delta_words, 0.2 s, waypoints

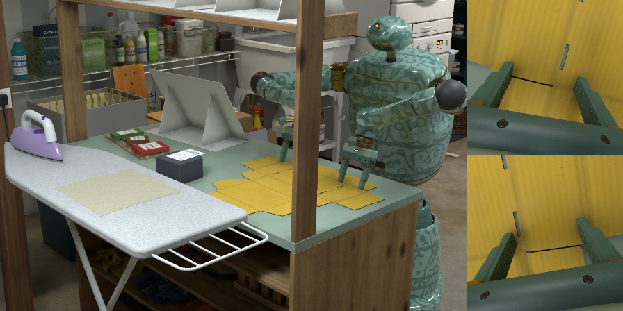R 205 776 2306, -26 94 -23, -65 0 76, 76. L 387 777 2094, -27 94 -22, -65 -1 76, 76. Base. Camera 1614, 0 31 95, 100 0 0

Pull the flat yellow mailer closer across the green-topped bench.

R right 3 down 3 away 5 ccw 1 open 1 L right 5 down 2 away 6 tipaway 1 ccw 1 tipright 1 B500500500
